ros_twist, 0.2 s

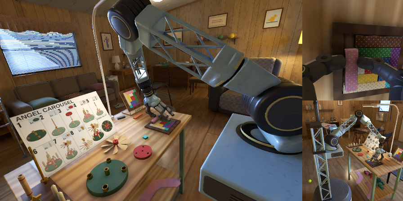R 643 -207 39, -20 -22 -96, -97 -10 23, 18, tips 0 -24 158, 30 106 171, 0 17 160, -30 105 171. Base. Camera 91 484 493, 62 -71 -35, -77 -64 -7

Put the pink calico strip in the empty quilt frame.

twist: {linear: {x: 0.006, y: -0.002, z: -0.006}, angular: {x: 0.02, y: -0.06, z: -0.05}}
gripper: {position: 0.003}
thumb: {thumb_x: 0.000, thumb_y: 0.000, thumb_z: 0.000}
index: {index_x: 0.000, index_y: 0.000, index_z: 0.000}
middle: {middle_x: 0.000, middle_y: 0.000, middle_z: 0.000}
ring: {ring_x: 0.000, ring_y: 0.000, ring_z: 0.000}
cmd_vel: {linear: {x: 0.000, y: 0.000}, angular: {z: 0.00}}
